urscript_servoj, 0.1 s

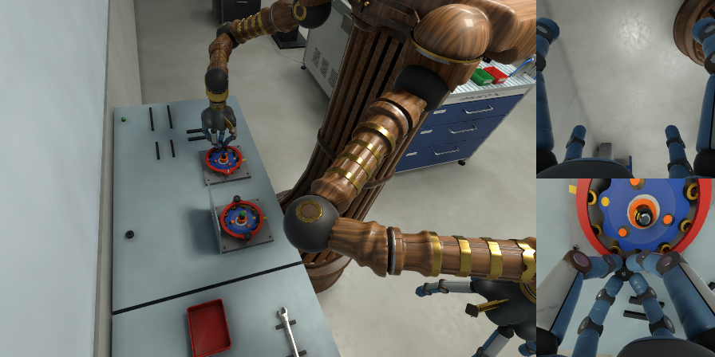R joints 74 60 -111 137 56 -99 106, 425 -237 915, 0 0 -100, 76 -65 0, 18, tips 0 -19 179, 17 -2 178, 1 19 178, -22 3 179. L joints 16 75 81 126 -83 -106 -20, 212 687 1111, 0 0 -100, 50 -87 0, 195, tips 0 110 179, 110 0 179, 0 -110 179, -110 0 179. Torso joints 414. Base. Camera 745 599 1763, -37 -53 -77, -87 48 9
servoj([1.2986, 1.0543, -1.9292, 2.3938, 0.9689, -1.7248, 1.8525]) # right
rq_move(231) # right
set_thumb([0.000, -0.019, 0.179]) # right
set_index([0.017, -0.002, 0.178]) # right
set_middle([0.001, 0.019, 0.178]) # right
set_ring([-0.022, 0.003, 0.179]) # right
servoj([0.2783, 1.3116, 1.4071, 2.2071, -1.4487, -1.8556, -0.3554]) # left
rq_move(0) # left
set_thumb([0.000, 0.110, 0.179]) # left
set_index([0.110, 0.000, 0.179]) # left
set_middle([0.000, -0.110, 0.179]) # left
set_ring([-0.110, 0.000, 0.179]) # left
set_torso([0.414])
set_base([0.000, 0.000, 0.0000])

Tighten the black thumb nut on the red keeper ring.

servoj([1.3057, 1.0520, -1.9301, 2.3997, 0.9594, -1.7302, 2.1284]) # right
rq_move(250) # right
set_thumb([0.001, -0.002, 0.169]) # right
set_index([-0.002, 0.011, 0.166]) # right
set_middle([-0.010, -0.001, 0.166]) # right
set_ring([0.002, -0.011, 0.165]) # right
servoj([0.2790, 1.3119, 1.4067, 2.2078, -1.4493, -1.8560, -0.3568]) # left
set_base([0.000, 0.000, 0.0001])
